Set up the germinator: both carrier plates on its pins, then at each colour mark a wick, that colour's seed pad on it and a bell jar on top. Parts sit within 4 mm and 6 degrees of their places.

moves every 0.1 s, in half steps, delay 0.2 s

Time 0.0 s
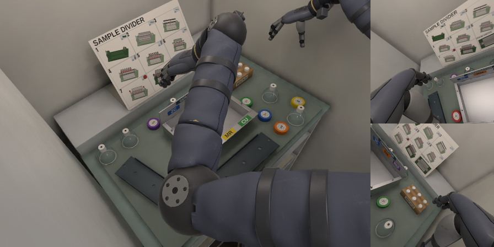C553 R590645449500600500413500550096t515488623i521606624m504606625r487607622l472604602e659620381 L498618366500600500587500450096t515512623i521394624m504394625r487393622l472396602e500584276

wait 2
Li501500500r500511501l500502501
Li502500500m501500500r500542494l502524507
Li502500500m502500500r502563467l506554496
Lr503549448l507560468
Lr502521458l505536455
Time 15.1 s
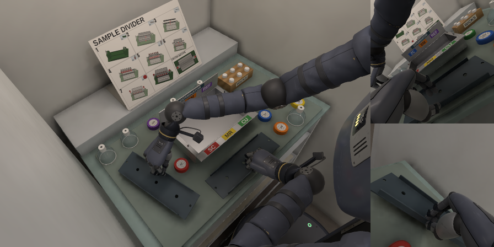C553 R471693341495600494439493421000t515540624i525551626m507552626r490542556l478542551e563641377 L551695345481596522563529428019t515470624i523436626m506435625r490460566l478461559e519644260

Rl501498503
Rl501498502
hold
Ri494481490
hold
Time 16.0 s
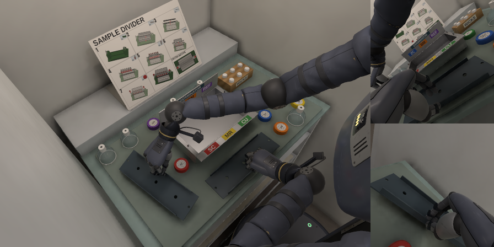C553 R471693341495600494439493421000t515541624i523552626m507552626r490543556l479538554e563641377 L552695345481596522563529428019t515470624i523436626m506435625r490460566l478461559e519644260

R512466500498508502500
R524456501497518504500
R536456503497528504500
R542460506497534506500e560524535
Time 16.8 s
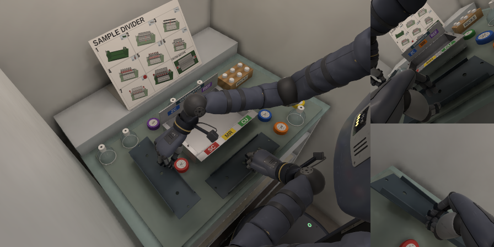C553 R480681342490599494420488441000t515541624i523552626m507552626r490543556l479538554e578647384 L552695345481596522563529428019t515470624i523436626m506435625r490460566l478461559e519644260

R543482510499536506500
R543486512499536506500
R540488514499536506500
R540488516499536506500
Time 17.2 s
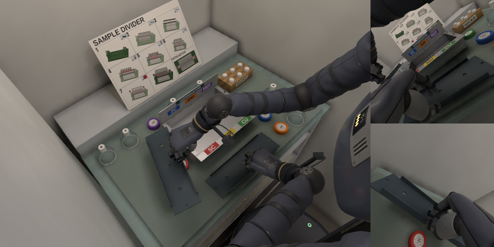C553 R491676344483598496407483468000t515541624i523552626m507552626r490543556l479538554e595654380 L552695345481596522563529428019t515470624i523436626m506435625r490460566l478461559e519644260

R540490518499536506500
R540492520501536506500e548510479
R537492522501536504500e543506484
R534492527501536504500e542506474 L500500500
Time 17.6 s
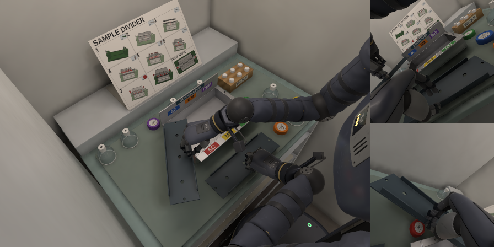C553 R499674348478598500403478494000t515541624i523552626m507552626r490543556l479538554e607658374 L552695345481596522563529428019t515470624i523436626m506435625r490460566l478461559e519644260

R534494529503538507500e537504479
R534496533503538507500e533502493
R531496537503536507500e531502484
R528498544503536505500e525500483
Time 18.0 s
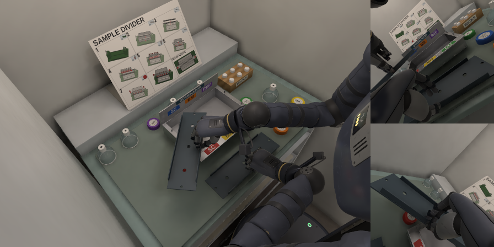C553 R506673354476597507405475518000t515541624i523552626m507552626r490543556l479538554e614658370 L552695345481596522563529428019t515470624i523436626m506435625r490460566l478461559e519644260

R525500550505536505500e516498502
R522502560505536505500e513498508
R517504567505536505500e510498497
R510510582505536505500e505498497
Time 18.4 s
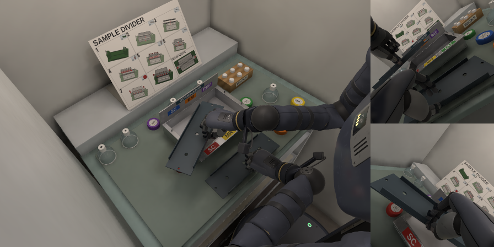C553 R513673365475595517416469545000t515541624i523552626m507552626r490543556l479538554e620658369 L552695344481596522563529428019t515470624i523436626m506435625r490460566l478461559e519644260

R505514592504534503500
R497522592504528503500
R492526584504520503500e492500501
R493528562504512501500
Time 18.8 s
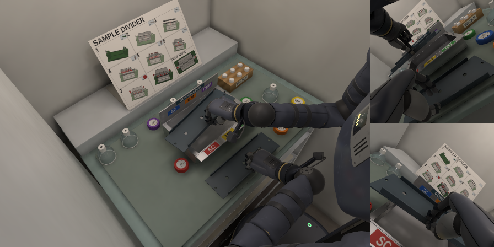C553 R515675381477594525429466562000t515541624i523552626m507552626r490543556l479538554e621658369 L552695344481596522563529428019t515470624i523436626m506435625r490460566l478461559e519644260

R495526534502506500500
R496514514
R500504502
hold
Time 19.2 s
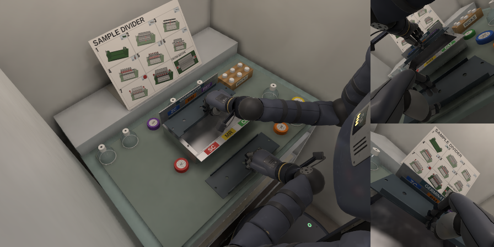C553 R514681395480594529437465569000t515541624i523552626m507552626r490543556l479538554e619658370 L552695345481596522563529428019t515470624i523436626m506435625r490460566l478461559e519644260

hold
hold
hold
R496500501
R491502505500502500500
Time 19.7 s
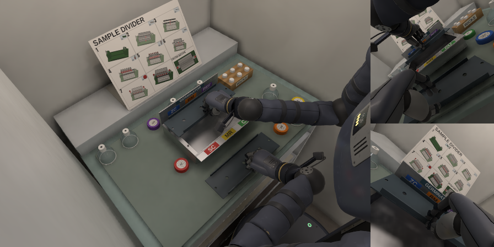C553 R513682396480593529437465569000t515541624i523552626m507552626r490543556l479538554e619658370 L552695345481596522563529428019t515470624i523436626m506435625r490460566l478461559e519644260

R493504503
R498508500
R500508498
R500508498
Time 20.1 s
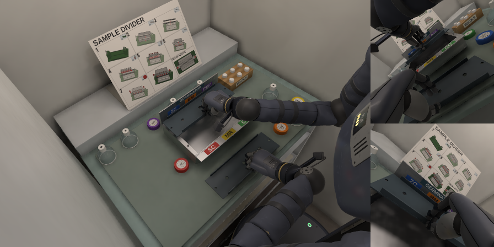C553 R512682396480594529437465570000t515541624i523552626m507552626r490543556l479538554e618658370 L552695345481596522563529428019t515470624i523436626m506435625r490460566l478461559e519644260

R500510500
R500514500
R502512500
R502508498
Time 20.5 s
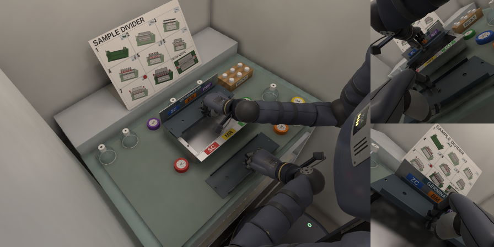C553 R512685396480594529437465570000t515541624i523552626m507552626r490543556l479538554e618658369 L552695345481596522563529428019t515470624i523436626m506435625r490460566l478461559e519644260

R500504500
hold
hold
hold
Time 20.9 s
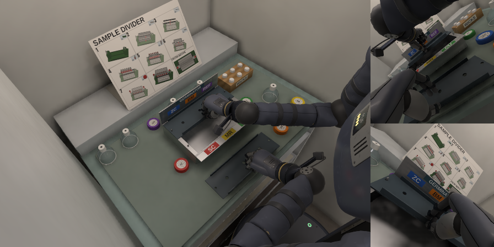C553 R512687396480593529437465569000t515541624i523552626m507552626r490543556l479538554e618658369 L552695345481596522563529428019t515470624i523436626m506435625r490460566l478461559e519644260

Rt503519493i498490496m499490495l500500501 L500514502t500496501i500506500m500505500
Rt500499500i500499500m500499500l500500501 L500526502
Rt500499500i500501500m500501500l501500500 L500528500t500495500i500507500m500506500
R500498500t500498499i500502499m500502499l500500499 L500524500t500494500i500507500m500506500
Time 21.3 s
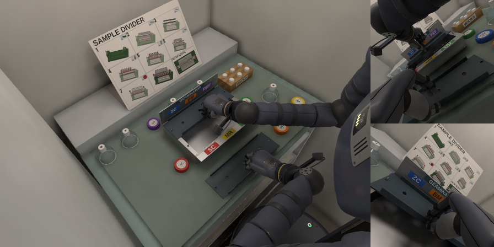C553 R512687396480594529437465570000t515540624i524553626m507553626r490543556l479538554e618658369 L552697345481596522563529428015t515469625i523439626m506438626r490460566l478461559e519644260

R500484500t500497500i500503499m500503499 L500518500t500494500i500507500m500506500
R503464505t500492500i500510500m500509499r500499502l500500501 L500510500t500494500i500506500m500506500
R511444522500502500500t500492501i499508500r500500504 L502504500t500495500i500503499m500503500
R522436544498506500500t500496501m499505500r500499504l500501504 Lt502486494i498509496m499506496r500500499l501500499
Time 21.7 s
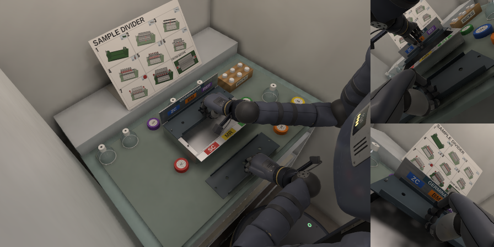C553 R512683397480594529437465570008t515535624i524558626m507558626r490543556l479538554e618658370 L551702345481596522563529428001t515462625i524446627m507446626r490460566l478461559e521645259

R533440567496508497500i500501500m499501500r500497504e508490544 Lt504472486i496515493m499512492r500500497l501500497
R540452585496510497500i500499500m500499500r500497504l500501503e515486553 Lt506462478i495519490m498516490
R545462595496512497500r500499505e519484551 Lm498514491r500500497l501500497
R548472598496512497500l501500502e523482548 Lt505464480m497514492r500500497
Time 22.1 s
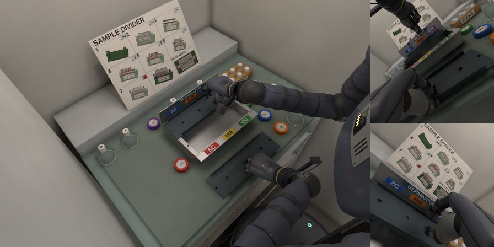C553 R518672407482594528440467573017t515531625i523563626m506563625r490540561l478539558e619657375 L552702345481596522563529428000t515461624i524449626m507448624r490460564l479461557e521645260

R548480598496514497500r500500502e526480544 Lm497515491r500500497l501499498e495496505
R548488600496514497500r500500501 Lt506466481r500500497l500500498
R550496602494512497500 L498496500
R550502600494512497500 L500490500r500499497l500500498
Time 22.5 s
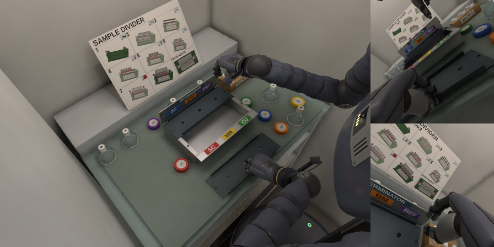C553 R528666429486595527447470579016t515531625i523562626m507562625r490540566l479539560e624653385 L552702345481596522563529428000t514459624i523448626m507447625r490460560l479460554e521645260

R547512594496512497500 L500482500
R541522583498512498500e521482525 L500474500
R530530559498508500500e516488514 L498472502m497516490r499499499l500499499
R517530533498504500500 L497474504
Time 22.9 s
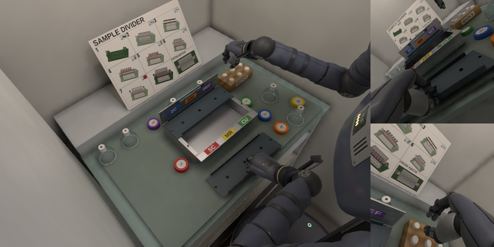C553 R539668450490597524454474585016t515531625i523562626m507562625r490540566l479539560e629649393 L552700345481596522563529428000t515459624i523448626m507447625r490460557l479460552e520645260

R506518513 L500484502
R502506502 Lr500498499l500499499
hold
hold
